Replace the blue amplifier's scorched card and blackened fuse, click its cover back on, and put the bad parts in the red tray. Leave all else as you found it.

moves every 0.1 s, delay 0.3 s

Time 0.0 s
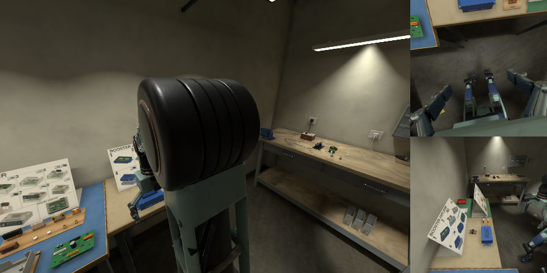C522 R455616347500600500571500571138e500511281 E456522

hold
E510508
E536526
E568550
E593568
E599573
E583562
E552539
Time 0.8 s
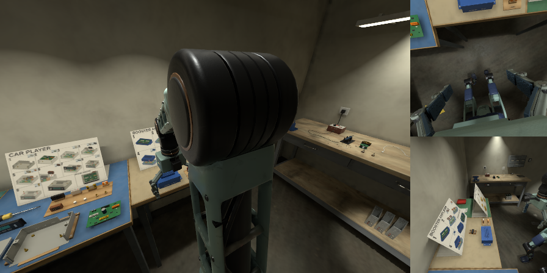C529 R477613354500600500582500557138e510508281 E466529

hold
hold
hold
hold
hold
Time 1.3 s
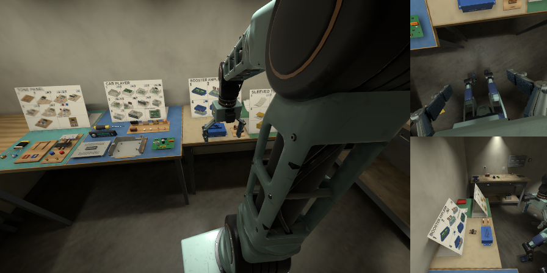C544 R522607358500600500597500526138e528502278 E486544

hold
B501500500
B509498500
B524494500
B539490500
B549488500
B553487500
B552487500
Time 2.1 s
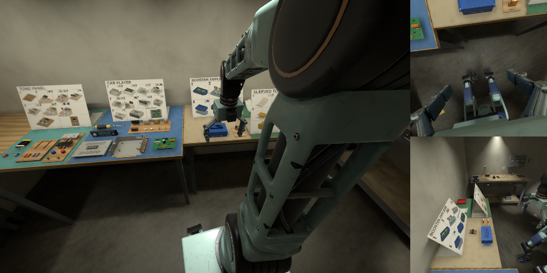C544 R523607358500600501597500525138e528502278 E486544

B546488500
B535491500
B521495500
hold
hold
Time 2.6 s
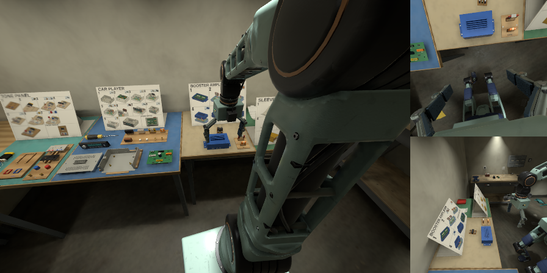C544 R523607358500600500597500525138e528502277 E486544

hold
hold
hold
hold
R500503503500504500500
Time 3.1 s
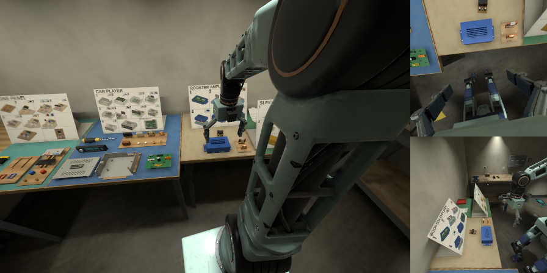C544 R523607358500600500597500525138e528502278 E486544

R500506507500509500500
R500508511500514500500
R499510513500517500500
R499511515500518500500
R500512515500518500500
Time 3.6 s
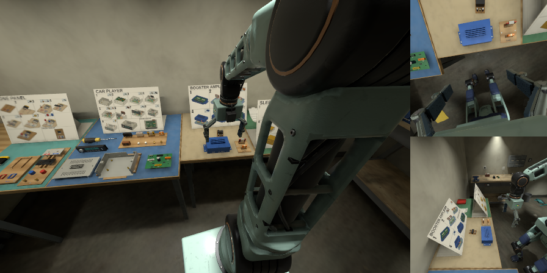C544 R523608359500600500598500519138e528502279 E486544

R500512515501518500500
R499511515501519500500
R499511514500519500500
R500511514500518500500
R500512514501518500500
